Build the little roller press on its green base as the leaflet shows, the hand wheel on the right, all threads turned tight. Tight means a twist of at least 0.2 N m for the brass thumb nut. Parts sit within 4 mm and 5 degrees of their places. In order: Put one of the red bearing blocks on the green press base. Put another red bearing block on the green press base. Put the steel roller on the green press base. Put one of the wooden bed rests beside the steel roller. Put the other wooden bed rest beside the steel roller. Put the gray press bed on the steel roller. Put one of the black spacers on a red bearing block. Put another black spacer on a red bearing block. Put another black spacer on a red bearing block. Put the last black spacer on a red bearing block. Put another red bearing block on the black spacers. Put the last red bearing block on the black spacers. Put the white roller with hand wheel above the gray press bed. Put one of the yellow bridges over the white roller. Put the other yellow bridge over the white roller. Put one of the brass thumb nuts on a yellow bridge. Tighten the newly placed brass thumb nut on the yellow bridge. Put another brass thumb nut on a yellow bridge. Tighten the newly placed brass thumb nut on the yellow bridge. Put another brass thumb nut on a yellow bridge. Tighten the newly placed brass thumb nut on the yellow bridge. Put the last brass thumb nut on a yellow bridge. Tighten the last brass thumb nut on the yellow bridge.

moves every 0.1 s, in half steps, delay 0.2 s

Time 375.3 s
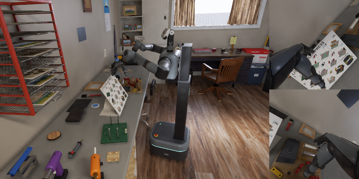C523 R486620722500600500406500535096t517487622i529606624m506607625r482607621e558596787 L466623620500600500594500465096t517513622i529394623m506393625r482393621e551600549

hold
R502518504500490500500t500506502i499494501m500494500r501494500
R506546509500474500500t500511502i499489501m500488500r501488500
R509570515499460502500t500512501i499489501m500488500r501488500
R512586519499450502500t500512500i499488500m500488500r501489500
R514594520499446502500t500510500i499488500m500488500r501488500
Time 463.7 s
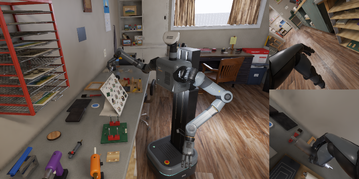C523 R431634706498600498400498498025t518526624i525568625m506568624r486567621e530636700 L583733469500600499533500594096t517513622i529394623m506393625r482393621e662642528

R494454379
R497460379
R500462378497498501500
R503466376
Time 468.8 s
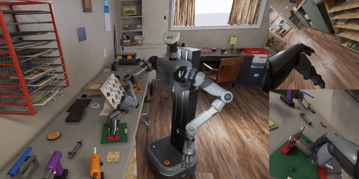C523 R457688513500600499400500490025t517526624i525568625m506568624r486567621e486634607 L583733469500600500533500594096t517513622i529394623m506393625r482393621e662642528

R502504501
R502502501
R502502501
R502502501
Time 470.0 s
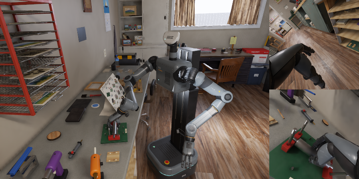C523 R457695513500600500400500491025t517526624i525568625m506568624r486567621e488637606 L583733469500600500533500594096t517513622i529394623m506393625r482393621e662642528

R500500500t502517496i499491498m500496499r500497499
R500500500500502500500t500499500i500499500m500499500r500499500
R502498501i500501500m500501500r500501500
R502500501500498500500t500499500i500502500m500502500r500502500
R502500501t500499500i500502500m500502500r500503500
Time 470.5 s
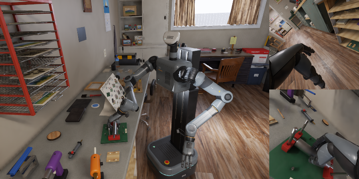C523 R457695513500600500400500492028t517524624i525568625m506568625r486568621e488637606 L583733469500600500533500594096t517513622i529394623m506393625r482393621e662642528

Rt500498500i500502500m500503500r500503500
Rt500492500i501508500m500508500r499508500
R500496500
R499470502t500495500i500505500m500504500e489484503
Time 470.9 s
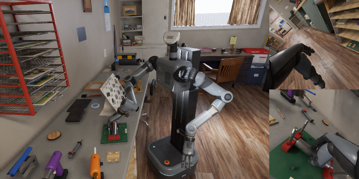C523 R458695513500600499400500490033t517522624i526571625m506572625r485571621e488637606 L583733469500600500533500594096t517513622i529394623m506393625r482393621e662642528

R500438504i500501500e481472507
R497410512i500499500e477468514
R495396520t500501500e474466519
R490390536e471464532
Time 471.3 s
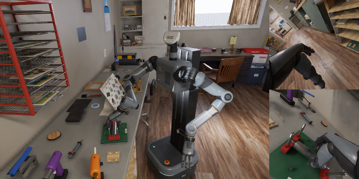C523 R458685513500600499400500490045t517516624i526578625m506577625r485577621e485632608 L583733469500600500533500594096t517513622i529394623m506393625r482393621e662642528

R487390553501502498500e470464545
R484396568500500496500e472466558
R481404577
R479412588
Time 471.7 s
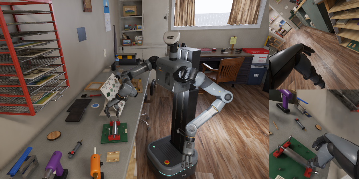C523 R455659525501600499400501491044t517517624i526577625m506577625r485578621e479624618 L583733469500600500533500594096t517513622i529394623m506393625r482393621e662642528

R478420594501500498500
R476426600500500496500
R476432605e495472588
R477438608500500496500e500452603
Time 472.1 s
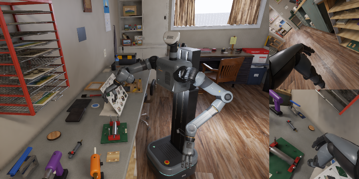C523 R451641545502600498401502490044t517517624i526577625m506577625r485578621e476620636 L583733469500600500533500594096t517513622i529394623m506393625r482393621e662642528

R477442610e510446607
R477448615500500496500
R477454615
R477458617
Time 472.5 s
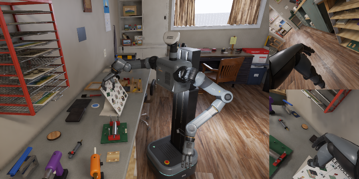C523 R446628569504600497401504490044t517517624i526577625m506577625r485578621e478611659 L583733469500600500533500594096t517513622i529394623m506393625r482393621e662642528

R479462619500500496500
R482468622
R483472621
R488480600e571462572
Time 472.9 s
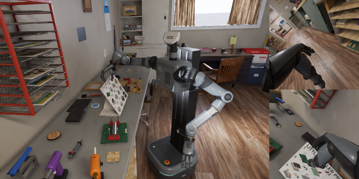C523 R443620592506600496401506489044t517517624i526577625m506577625r485578621e491604681 L583733469500600500533500594096t517513622i529394623m506393625r482393621e662642528

R490488581
R491492572501502498500
R494492576501500498500
R495492588
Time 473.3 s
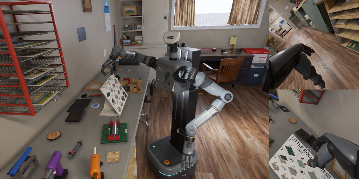C523 R441616613506600497401506489044t517517624i526577625m506577625r485578621e506596694 L583733469500600500533500594096t517513622i529394623m506393625r482393621e662642528

R495496605500502500500
R495502619
R501508625
R506514625503502499500
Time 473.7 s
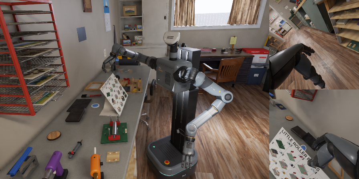C523 R440615636506600496401506489044t517517624i526577625m506577625r485578621e514612700 L583733469500600500533500594096t517513622i529394623m506393625r482393621e662642528

R508518625
R512526622503504499500
R518532621
R523536620502502501500
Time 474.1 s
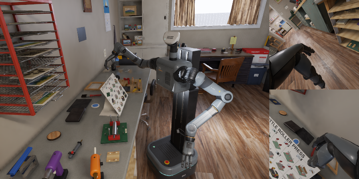C523 R442619664506600496401506491044t517517624i526577625m506577625r485578621e525628701 L583733469500600500533500594096t517513622i529394623m506393625r482393621e662642528

R527542617503502502500
R530548612
R534550610502504501500
R538554607502504501500
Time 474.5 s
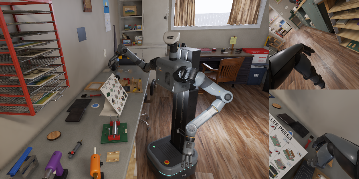C523 R447626686504600497400504492044t517517624i526577625m506577625r485578621e537638701 L583733469500600500533500594096t517513622i529394623m506393625r482393621e662642528

R540556604502504501500
R543558602503504502500
R544560600
R548560597502502501500
